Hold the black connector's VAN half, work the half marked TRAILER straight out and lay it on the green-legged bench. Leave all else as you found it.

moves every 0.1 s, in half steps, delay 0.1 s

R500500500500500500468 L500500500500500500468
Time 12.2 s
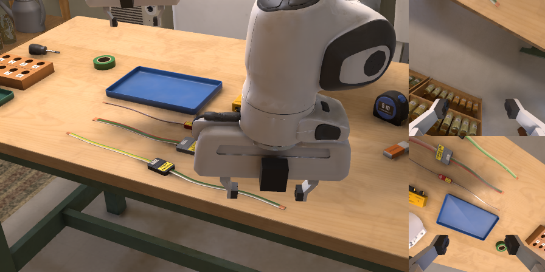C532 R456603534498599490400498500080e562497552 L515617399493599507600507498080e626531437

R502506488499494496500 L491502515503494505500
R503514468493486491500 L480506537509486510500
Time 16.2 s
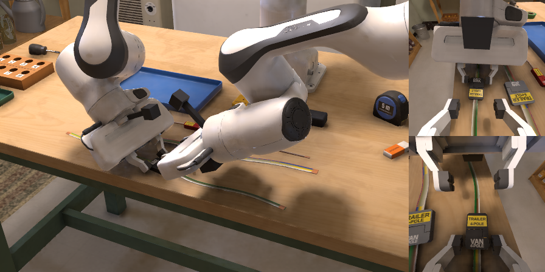C532 R468656477562564454441500420033e476526556 L478644471427549548555500584048e612569440

R500498500 L498502500
R500488500500498500500 L493508505
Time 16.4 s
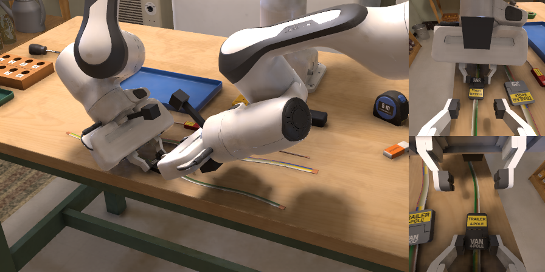C532 R468656478562564454441500420032e476526556 L478644471427549548555500584048e612569440

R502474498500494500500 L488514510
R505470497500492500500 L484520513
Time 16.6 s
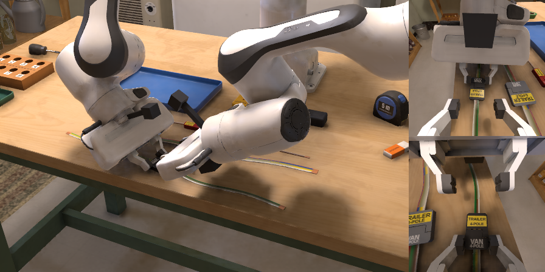C532 R468655478562564454441500419032e477525556 L477644471427549548555500584048e611570441

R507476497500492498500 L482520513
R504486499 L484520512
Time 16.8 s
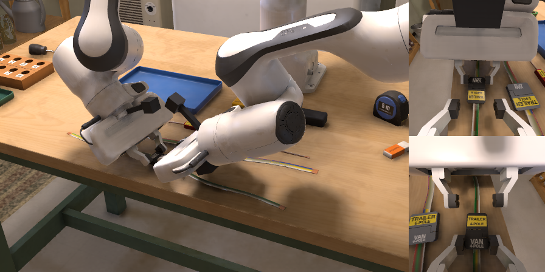C532 R468651477563564456443500418033e478523556 L475647473428549548555499584048e611573444

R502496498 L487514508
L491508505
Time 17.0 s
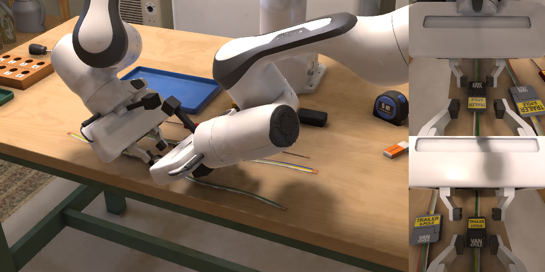C532 R469649477565564458445500416033e479522556 L473649474428549548555499583048e610576448

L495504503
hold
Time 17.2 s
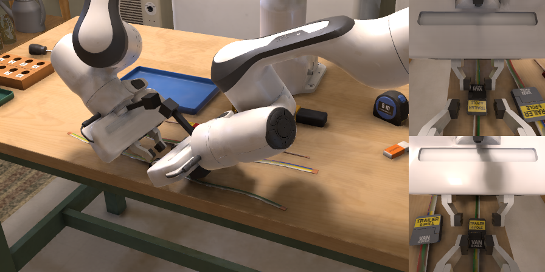C532 R469649477565563458445500416014e479522556 L472650475428549548555499583048e609578450

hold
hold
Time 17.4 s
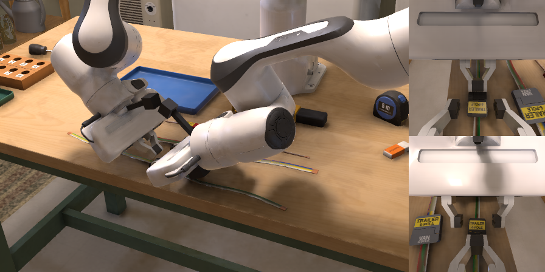C532 R469649477565563458445500417000e479522556 L472650475427549548555500584048e609578450

R500500500500500500540
R500500500500500500540
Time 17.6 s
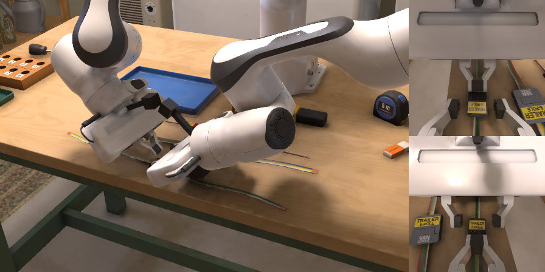C532 R469649477565563458445500417000e479522556 L472650475427549548555500584048e609578450

R500500500500500500540
R500500500500500500540
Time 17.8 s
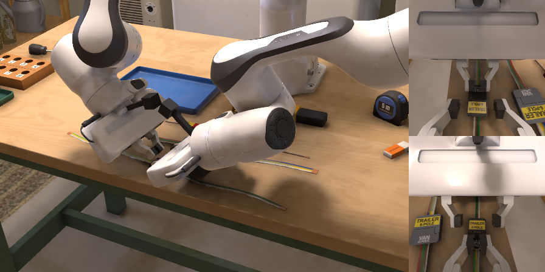C532 R469650477565563458445500417014e479522556 L472650475427549548555500584048e609578450

R500500500500500500527
hold
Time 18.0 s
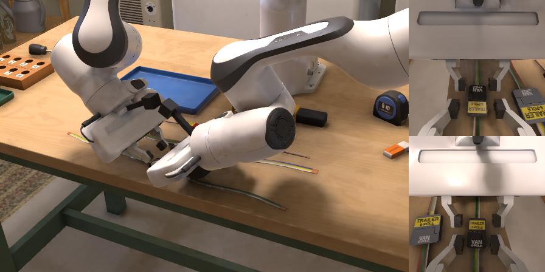C532 R469650477565563458445500417042e479522556 L472650475427549548555500584048e609578450

hold
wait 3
R500502500 L502498498
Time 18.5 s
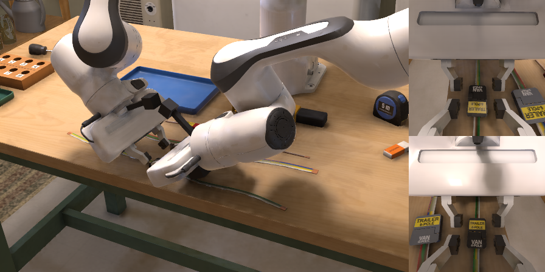C532 R469650477565563458445500417048e479522556 L472650475427549548555500584048e609578450

R497510504500502500500 L509488495
R495522505 L518478489500498500500
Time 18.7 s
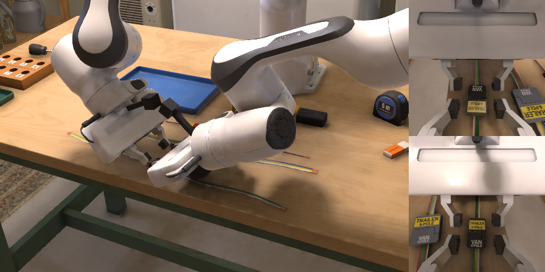C532 R469650477564564457445500417048e479522556 L473650474427549548555500584048e609578450

R495528503500504500500 L520474487
R500526500500504500500 L520476489500498500500
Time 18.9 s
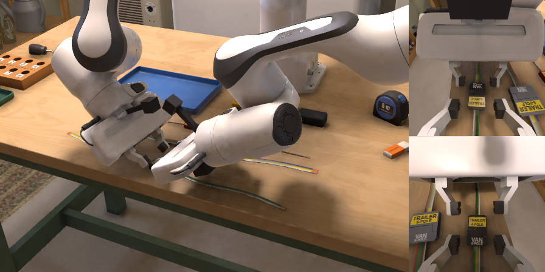C532 R468653478564563457444500417048e478524556 L475647473427549547554500584048e610575446

R500516500 L513484492
R502508498 L507492495
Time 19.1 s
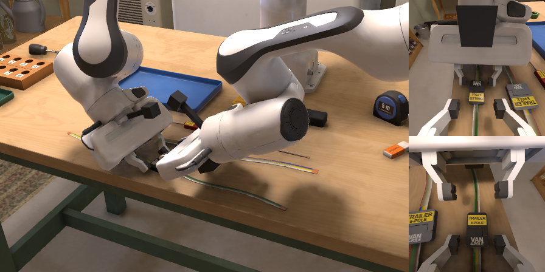C532 R468655478564563456443500418048e476526555 L477644472426549546553500585048e611571442

hold
R500500500
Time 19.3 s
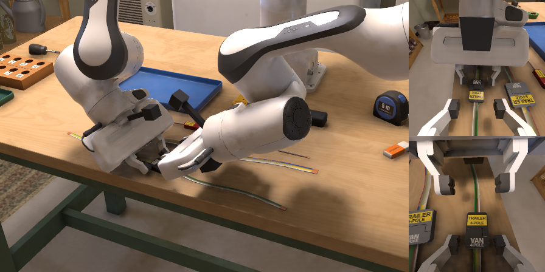C532 R468656477563563456443500418048e476527555 L478644472426549546553500585048e612570441

hold
hold
R500500500500500500460
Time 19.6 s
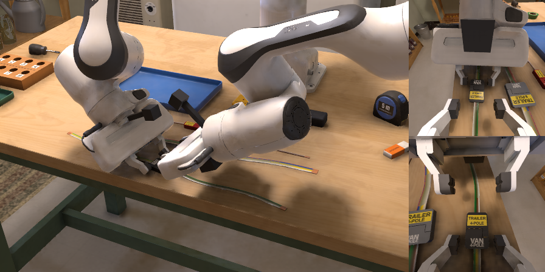C532 R468656477563564456443500418048e476527555 L477644472426549547553500585048e612570441

R500500500500500500460
R500500500500500500460
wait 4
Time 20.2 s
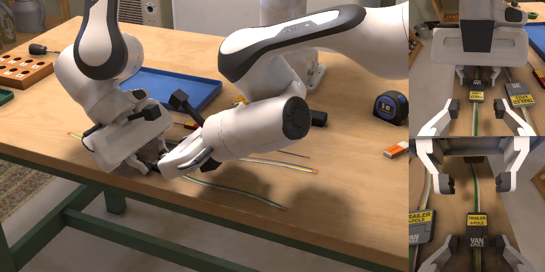C532 R468656477563564456443500418048e476527555 L477644472426549547553500585048e612570441

R500500500500500500464
hold
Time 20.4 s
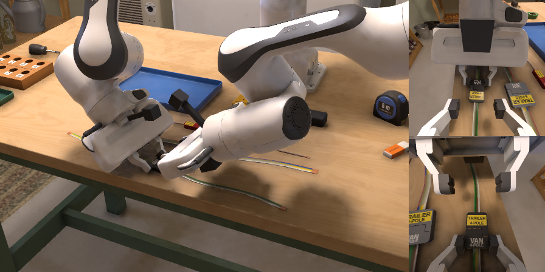C532 R468656477563564456443500418033e476526555 L477644472426549547553500585048e612570441

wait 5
R502498500 L500502500
R502486500500498500500 L493508505
R500476500500494500500 L487514508
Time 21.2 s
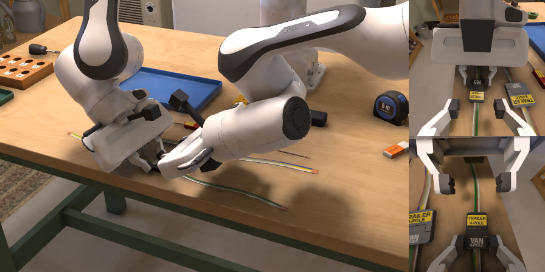C532 R469656478563563456443500418032e476526555 L477644472426549546553500585048e612570441

R498472500500492500500 L484518513
R500476498500494500500 L482520511
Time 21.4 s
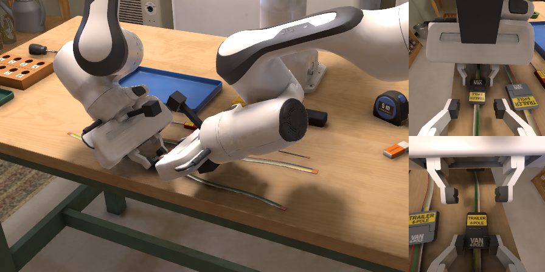C532 R468653478564564457444500417032e477524555 L476646473427549547554500584048e611572444

R498484500 L484518513
L487514508
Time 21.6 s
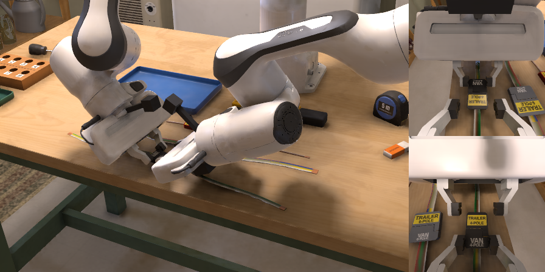C532 R468650477565564459446500416032e479523555 L474648474427549547554500584048e610575447

L491510505
L495504503
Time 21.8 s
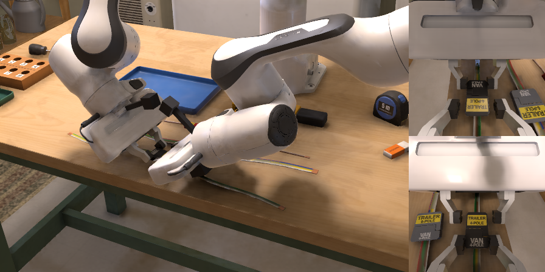C532 R468650478565564459447500416032e479522555 L472649475427549547554500584048e609578450

hold
hold
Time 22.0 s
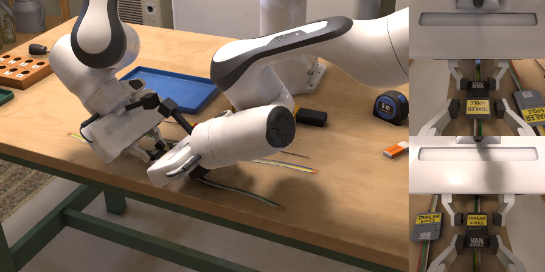C532 R468650478565564459446500416032e479522555 L472650475426549547553500585048e609579451

L500502500
hold
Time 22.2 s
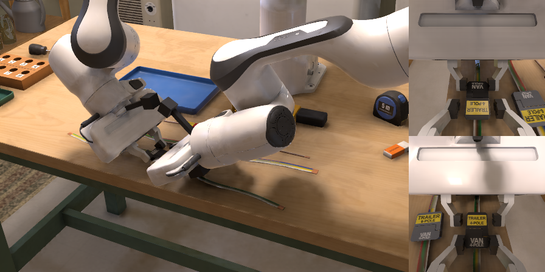C532 R468650478565564459446500416032e479522555 L472650475426549547553500585048e609579451

L500500502500500500460
L502500502500500500460
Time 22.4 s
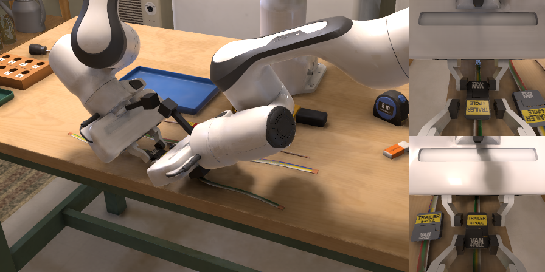C532 R468650478565564459446500416032e479522555 L472650475426549546553500585048e609579451

L502500502500502500460
L500500500500502500460
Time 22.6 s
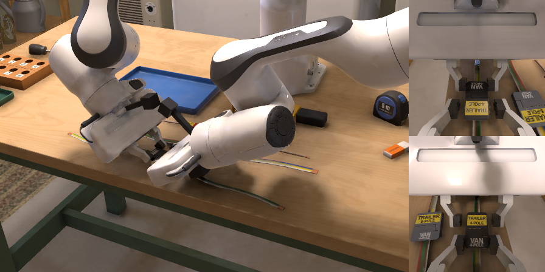C532 R468650477565564459446500416032e479522555 L472650475426549547553500585042e609579451

L500500502500500500490
L500500502500500500490
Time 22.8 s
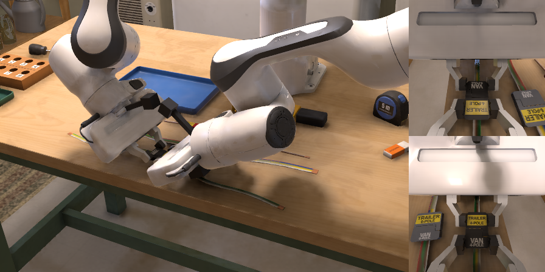C532 R468650478565564459446500416032e479522555 L472650475427549547554500584033e609579451

L502500500500500500490
L511500494
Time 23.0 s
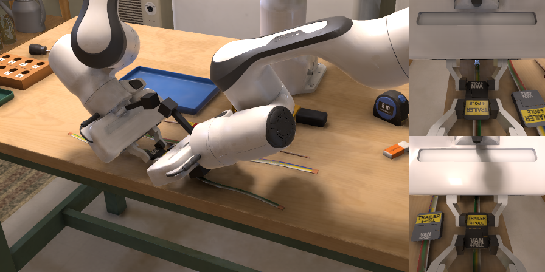C532 R468650478565564459447500416032e479522555 L472650475427549547554500584033e609579451

L520500487
L525502484500496500500
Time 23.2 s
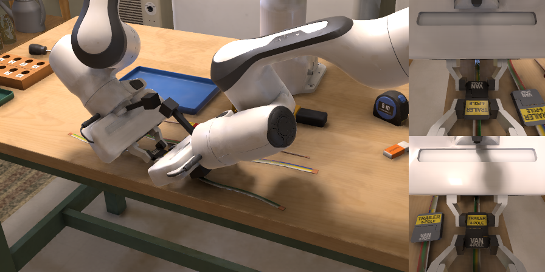C532 R469650477566563459447500415032e479522555 L473650475426549547553500585032e609578450

R487500504 L525500482500494500500
L519500483500506500500
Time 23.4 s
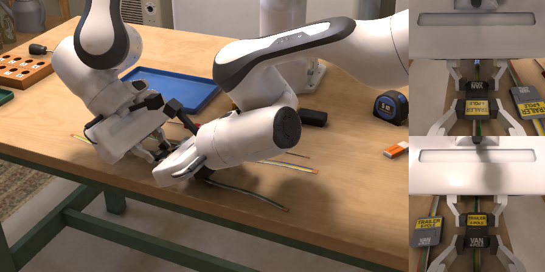C532 R471650477567563460448501415032e479522555 L475650475426549546552500585032e610577447

L513500484500514500500
L512500486498502500500
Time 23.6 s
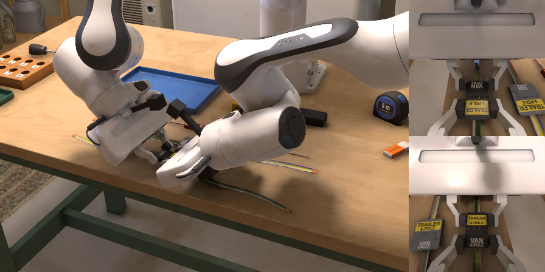C532 R472650476567562459448501415032e479523555 L476650474426549547553500585033e610576445

R472498510 L512500488498488500500
L512500486500498500500
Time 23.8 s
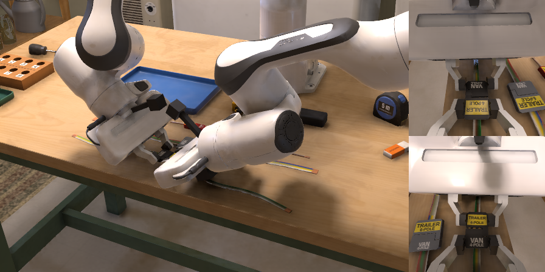C532 R472650476567562459448501415032e479523555 L476650474427549548555500584032e610576445

L512500486500512498500
L512500486498504498500
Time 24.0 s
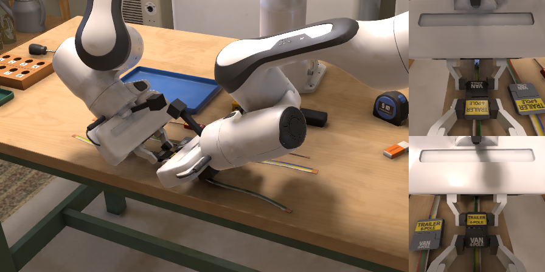C532 R472650476567562460448501415032e479523554 L476650474426549546553500585032e610576445

L512500488498488500500
L512500486500498500500
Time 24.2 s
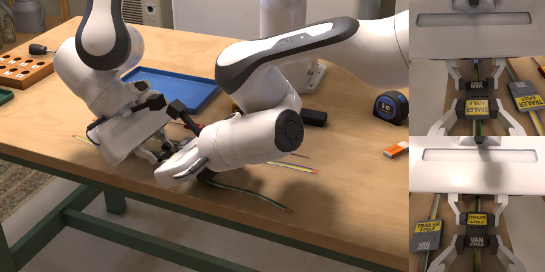C532 R472650476567562459448501415032e479523555 L476650474427549548555500584032e610575445

R472500510501504504500 L512500486500512500500
L512500486500504500500
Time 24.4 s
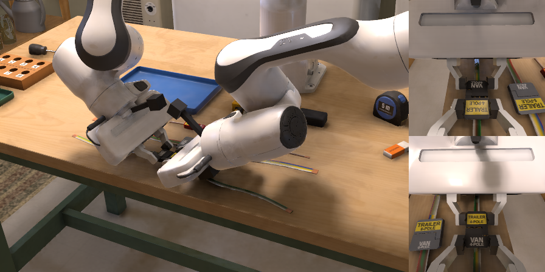C532 R472650476567562460448501415032e479523554 L476650474426549546553500585032e610576445

L514500488500488500500
L512500486500498500500
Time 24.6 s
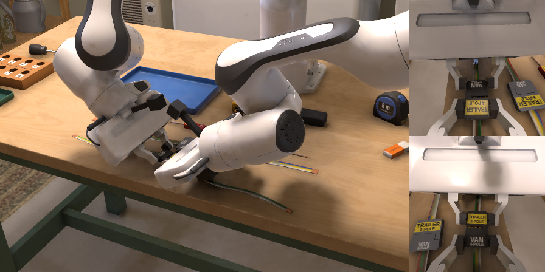C532 R472650476567562460448501415032e479523555 L476650474427549548555500584032e610575445

L511500486498514498500
L512500486498504498500
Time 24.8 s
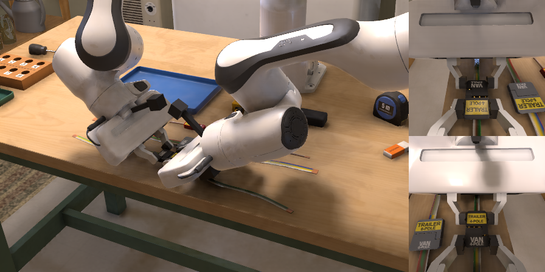C532 R472650476567562460448501414032e479523554 L476650474426548546553500585032e611576445

L514500488500488500500
L512500486500498500500
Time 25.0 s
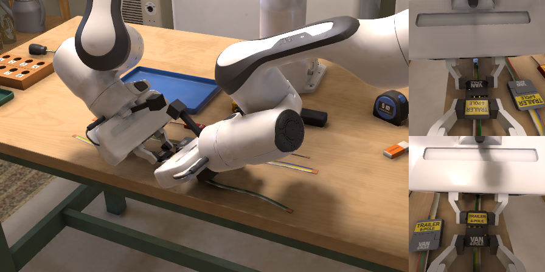C532 R472650476567562460448501415032e479523555 L476650474427549548555500584032e610575445

L511500484500512500500
L512500486500502500500
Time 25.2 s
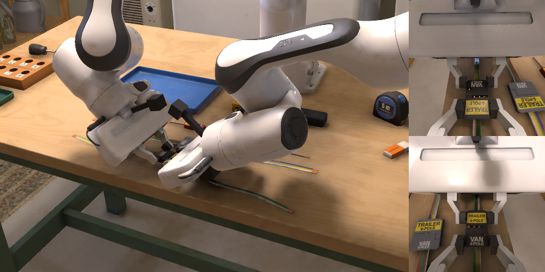C532 R472650476567562460448501415032e479523554 L476650473426549546553500585032e611575445

L514500488500488500500
L512500486498492498500
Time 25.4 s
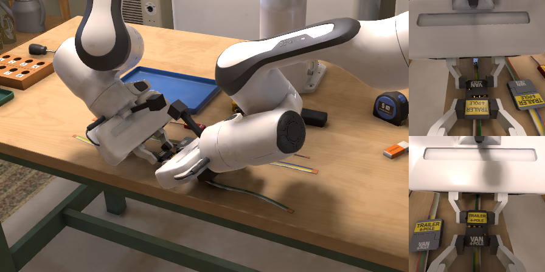C532 R472650476567562460448501415032e479523554 L477650473427549548555500584032e611575444

L513500484500504498500
L512500486500506500500
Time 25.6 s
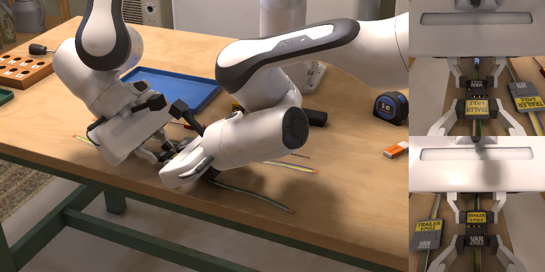C532 R472650476567562460448501414032e479523554 L477650474425549545551500586032e611575444

hold
hold
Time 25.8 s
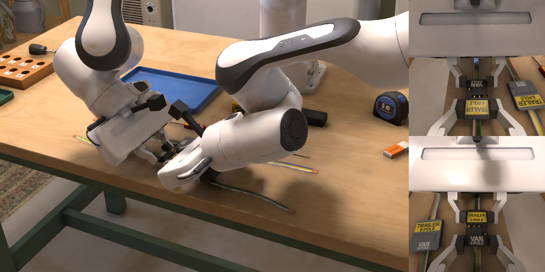C532 R472650476567562460448501415032e479523554 L477650473426549547553500585032e611575444

hold
L512500486500506500500
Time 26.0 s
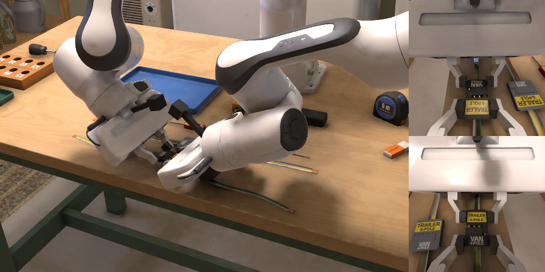C532 R472650476567562460448501415032e479523554 L477650473426549546553500585032e611575444

L512500486500508500500
L512500486498498500500
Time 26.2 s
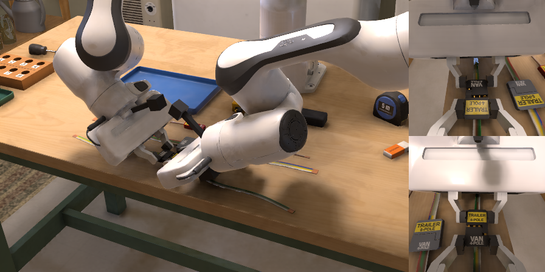C532 R472650476567562459448501415032e479523554 L477650473427549548555500584032e611575444

L512500488498488498500
L512500486500500498500
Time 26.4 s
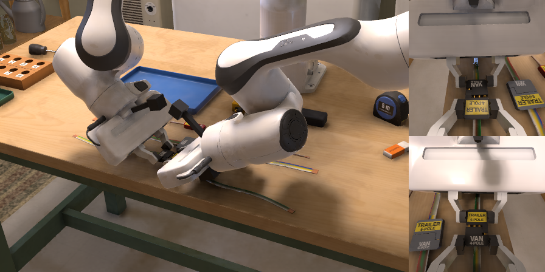C532 R472650476567562460448501414032e479523554 L477650473426549546553500585032e611575444

L513500484500514500500
L513500484500508500500
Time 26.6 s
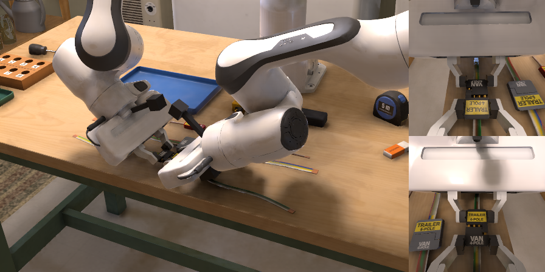C532 R472650476567562460448501415032e479523554 L477650473427549547554500584032e611575444

L514500486500496500500
hold
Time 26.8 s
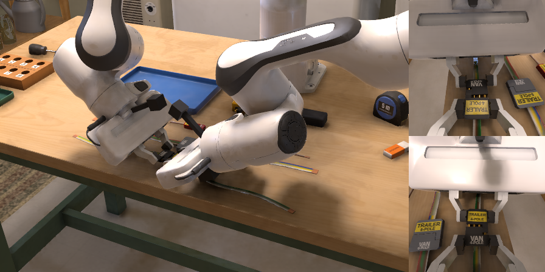C532 R472650476567562460448501414032e479523555 L477650473427549548555500583032e611574444

hold
hold
